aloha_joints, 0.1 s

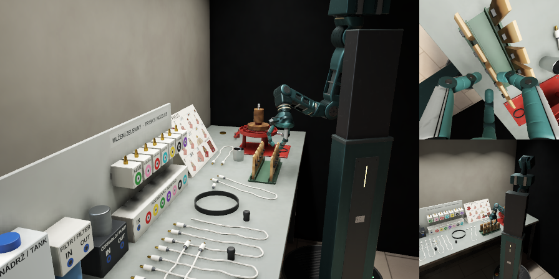R joints -90 3 115 38 -107 102, 24 331 144, 7 12 -99, 100 0 7, 33, tips 0 -25 152, 22 13 152, -21 12 152. Torso joints 841. Base. Camera -1422 967 637, 94 -20 -29, -21 -98 -1
[-1.576, 0.057, 2.000, 0.660, -1.867, 1.784, 0.22, 0.000, -0.025, 0.152, 0.022, 0.013, 0.152, -0.021, 0.012, 0.152, 0.841, 0.000, 0.000, 0.000]

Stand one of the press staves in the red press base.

[-1.573, 0.055, 1.984, 0.657, -1.854, 1.771, 0.23, 0.000, -0.025, 0.152, 0.022, 0.013, 0.152, -0.022, 0.013, 0.152, 0.841, 0.000, 0.000, 0.000]
